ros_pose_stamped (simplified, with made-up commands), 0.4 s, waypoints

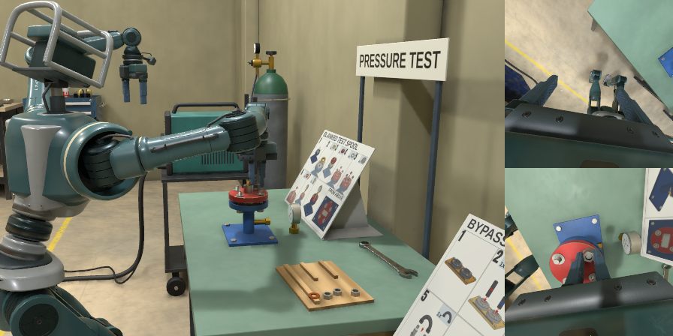R 524 -205 152, 1 1 -100, 88 -47 0, 18. L 391 284 378, 0 0 -100, 0 -100 0, 110. Base. Camera -413 -1280 499, 64 74 -21, 76 -65 0
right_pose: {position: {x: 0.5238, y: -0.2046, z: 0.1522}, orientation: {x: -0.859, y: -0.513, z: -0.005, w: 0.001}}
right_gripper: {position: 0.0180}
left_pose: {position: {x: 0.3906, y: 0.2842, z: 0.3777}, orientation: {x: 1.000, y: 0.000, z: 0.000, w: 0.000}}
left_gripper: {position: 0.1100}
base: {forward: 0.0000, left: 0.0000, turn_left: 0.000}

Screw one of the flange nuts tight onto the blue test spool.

right_gripper: {position: 0.0330}
left_pose: {position: {x: 0.3905, y: 0.2839, z: 0.3779}, orientation: {x: 1.000, y: 0.000, z: 0.000, w: 0.000}}
base: {forward: -0.0001, left: -0.0001, turn_left: 0.000}
